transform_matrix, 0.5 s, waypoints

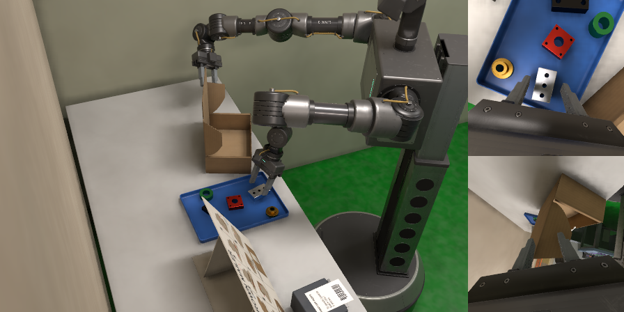R 699 -157 194, -19 81 -56, -75 -49 -45, 46. L 468 216 47, 27 25 -93, 67 -74 -1, 62. Base. Camera 413 1512 1370, 8 -73 -68, -99 -12 1
right matrix: 0.637 -0.746 -0.192 0.699 -0.332 -0.491 0.805 -0.157 -0.695 -0.450 -0.561 0.194; gripper: 0.046
left matrix: 0.689 0.674 0.269 0.468 0.624 -0.739 0.254 0.216 0.370 -0.007 -0.929 0.047; gripper: 0.062
base: 0.000 0.000 0.000

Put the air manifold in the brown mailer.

right matrix: 0.638 -0.746 -0.192 0.698 -0.332 -0.491 0.805 -0.158 -0.695 -0.450 -0.561 0.194
left matrix: 0.686 0.672 0.278 0.468 0.623 -0.740 0.252 0.217 0.375 0.001 -0.927 0.021
